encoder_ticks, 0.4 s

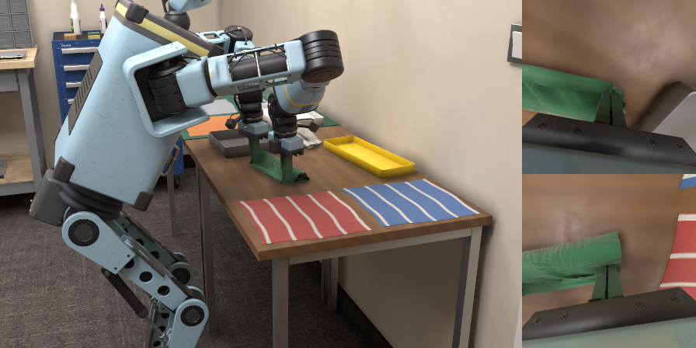R joints 135 24 -126 123 -96 58 -96, 395 -103 801, 5 1 -100, 22 -98 0, 2. L joints 123 24 -113 127 -104 72 -62, 356 77 801, 6 0 -100, -22 98 -1, 2. Torso joints 374. Base. Camera -146 -1612 1381, 28 90 -34, 95 -30 -1
3585,2324,619,3443,953,2704,951,2,3447,2324,765,3496,862,2871,1340,2,374,0,0,2048

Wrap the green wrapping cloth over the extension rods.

3586,2329,617,3445,952,2704,948,17,3447,2325,763,3495,865,2873,1337,17,374,0,0,2048
